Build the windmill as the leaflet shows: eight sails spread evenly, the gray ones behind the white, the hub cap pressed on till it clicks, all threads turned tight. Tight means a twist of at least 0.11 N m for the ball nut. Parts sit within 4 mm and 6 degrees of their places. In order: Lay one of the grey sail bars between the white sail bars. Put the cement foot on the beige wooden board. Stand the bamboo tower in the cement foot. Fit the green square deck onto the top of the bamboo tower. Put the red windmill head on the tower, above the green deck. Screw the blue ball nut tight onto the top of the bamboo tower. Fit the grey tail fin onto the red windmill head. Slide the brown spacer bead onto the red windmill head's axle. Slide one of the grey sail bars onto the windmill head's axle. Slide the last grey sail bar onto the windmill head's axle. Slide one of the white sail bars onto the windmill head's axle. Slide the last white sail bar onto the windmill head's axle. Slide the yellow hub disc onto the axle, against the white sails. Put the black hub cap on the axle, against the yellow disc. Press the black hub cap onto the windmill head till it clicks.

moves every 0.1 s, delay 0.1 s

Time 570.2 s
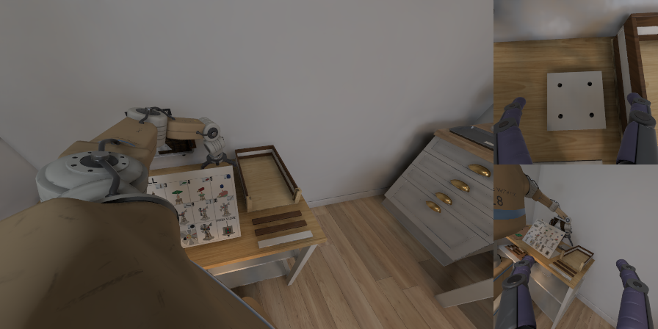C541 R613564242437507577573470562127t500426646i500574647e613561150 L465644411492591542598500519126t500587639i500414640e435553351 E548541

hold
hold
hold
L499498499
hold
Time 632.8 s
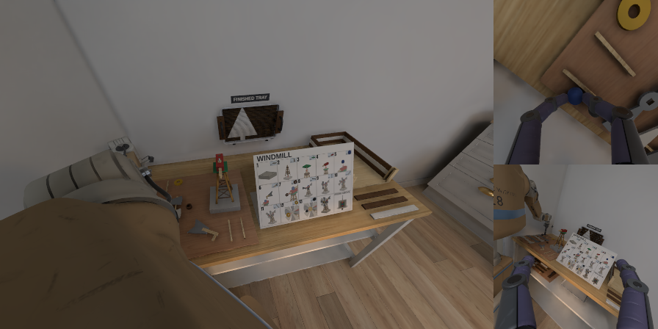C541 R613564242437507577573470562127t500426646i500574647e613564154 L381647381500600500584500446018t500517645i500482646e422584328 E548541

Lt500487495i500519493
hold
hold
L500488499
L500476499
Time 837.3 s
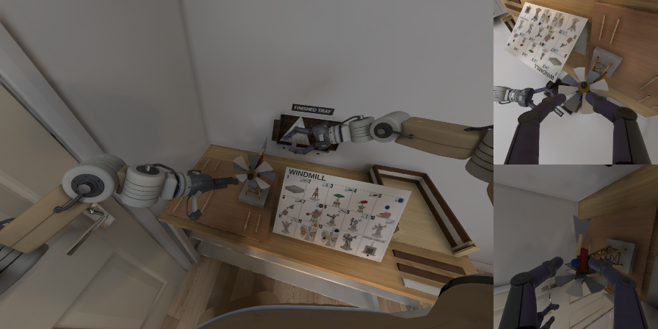C544 R544595382421550537548587484039t500472646i500527647e618543302 L488596331563560549424561524030t500524646i500477647e399571270 E486544

hold
hold
hold
hold
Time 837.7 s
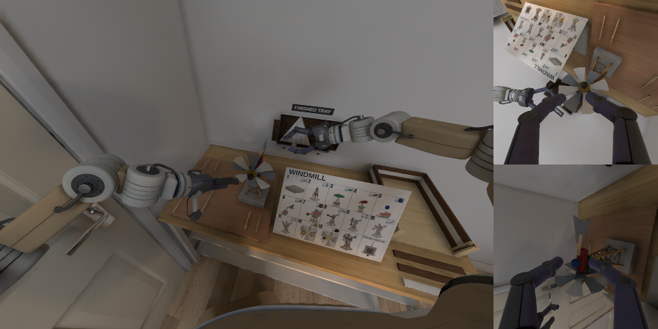C544 R544595382421550537548587484039t500472646i500527647e618543302 L488596331563560549424561524030t500524646i500477647e399571270 E486544

done
